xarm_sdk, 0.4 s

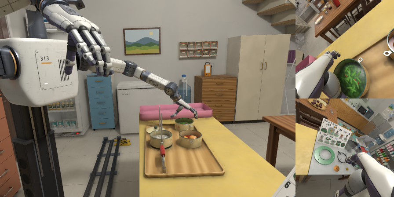R 536 -233 476, 0 0 -100, 100 0 0, 96, tips 15 -12 123, 21 106 124, 4 106 125, -13 107 122, -28 104 102. L 523 612 79, -10 -5 -99, -87 -48 11, 96, tips 16 36 106, 21 -129 107, 4 -131 108, -13 -131 104, -31 -125 84. Base. Camera 844 -547 503, -44 87 -23, 90 44 -4
right.set_servo_cartesian([536.0, -232.6, 476.3, -180.0, 0.0, 90.0])
right.set_gripper_position(850)
right.move_thumb(15.0, -12.0, 123.1)
right.move_index(21.1, 105.6, 124.2)
right.move_middle(4.0, 106.3, 125.3)
right.move_ring(-12.5, 106.7, 121.6)
right.move_little(-28.1, 104.4, 102.2)
left.set_servo_cartesian([523.4, 611.7, 79.4, 173.6, 0.2, -60.9])
left.set_gripper_position(850)
left.move_thumb(15.5, 36.1, 106.5)
left.move_index(21.4, -129.4, 107.1)
left.move_middle(3.5, -130.9, 107.6)
left.move_ring(-12.9, -130.6, 104.1)
left.move_little(-30.6, -124.9, 83.6)
base.move(0.0, 0.0, 0.0)

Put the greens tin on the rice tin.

right.set_servo_cartesian([536.0, -232.7, 476.4, -180.0, 0.0, 90.0])
left.set_servo_cartesian([524.4, 610.8, 56.6, 174.0, -0.1, -60.9])
left.move_thumb(15.5, 31.1, 111.5)
left.move_index(21.4, -124.4, 111.1)
left.move_middle(3.5, -125.9, 112.6)
left.move_ring(-12.9, -125.6, 109.1)
left.move_little(-29.4, -119.3, 89.4)
